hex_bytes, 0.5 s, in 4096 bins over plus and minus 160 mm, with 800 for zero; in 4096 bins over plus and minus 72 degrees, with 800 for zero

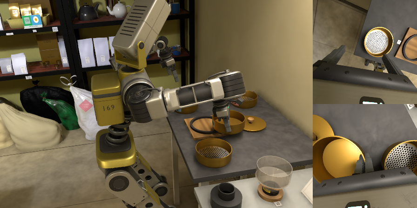R 286 691 1095, 27 96 -8, -25 -1 -97, 4. L 60 584 1518, 26 96 8, 29 0 -96, 110. Base. Camera 1566, -3 45 89, 100 6 0

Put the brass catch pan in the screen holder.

4236316E08548066E6FFF800800800800800800000800800800
